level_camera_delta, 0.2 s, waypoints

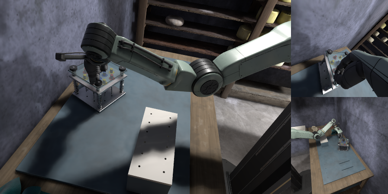R -136 443 580, -3 100 7, -18 -7 98, 0, tips 27 49 146, 30 63 148, 9 72 150, -13 52 68. Base. Camera 1493, 8 66 75, 99 -12 0

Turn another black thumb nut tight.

R507502500500501499500t495513496i499493497m498487494r500500500 B500500500
